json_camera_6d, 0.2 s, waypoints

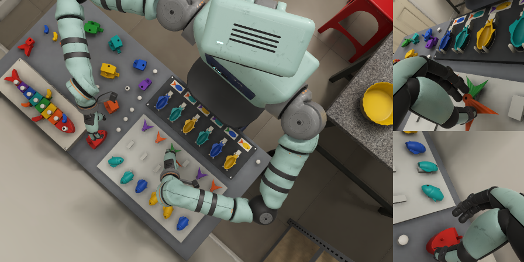R -341 -15 922, 1 9 100, -20 98 -9, 48, tips 13 9 105, 20 70 105, 6 70 105. L -87 108 964, 1 9 100, 26 96 -9, 17, tips 13 -23 104, 20 -54 105, 5 -52 105. Base. Camera 1838, 0 -9 -100
{"right": {"position": [-0.341, -0.015, 0.922], "rotation": [0.979, 0.202, -0.025, -0.203, 0.975, -0.088], "gripper": 0.048, "thumb": [0.013, 0.009, 0.105], "index": [0.020, 0.070, 0.105], "middle": [0.006, 0.070, 0.105]}, "left": {"position": [-0.087, 0.108, 0.964], "rotation": [0.966, -0.257, 0.010, 0.257, 0.962, -0.090], "gripper": 0.017, "thumb": [0.013, -0.023, 0.104], "index": [0.020, -0.054, 0.105], "middle": [0.005, -0.052, 0.105]}, "base": [0.000, 0.000, 0.000]}

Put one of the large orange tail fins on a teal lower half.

{"right": {"position": [-0.341, -0.015, 0.922], "rotation": [0.979, 0.202, -0.025, -0.203, 0.975, -0.089], "gripper": 0.048, "thumb": [0.013, 0.009, 0.105], "index": [0.020, 0.070, 0.105], "middle": [0.006, 0.070, 0.105]}, "left": {"position": [-0.107, 0.106, 0.964], "rotation": [0.840, -0.541, 0.042, 0.543, 0.836, -0.075], "gripper": 0.002, "thumb": [0.014, -0.034, 0.101], "index": [0.019, -0.048, 0.103], "middle": [0.005, -0.047, 0.103]}, "base": [0.000, 0.000, 0.000]}
